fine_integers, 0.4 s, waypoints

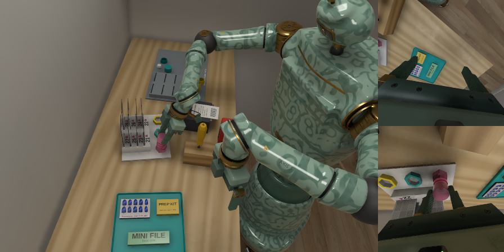R 592 -121 80, 40 1 -91, -3 100 0, 37. L 521 245 277, 0 0 -100, 0 100 0, 110. Base. Camera 788 604 955, -26 -63 -73, -95 30 8
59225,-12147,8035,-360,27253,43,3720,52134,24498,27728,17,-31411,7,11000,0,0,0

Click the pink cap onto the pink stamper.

59547,-12131,7739,-366,27254,52,0,52140,24493,27727,16,-31418,6,11000,0,-1,0
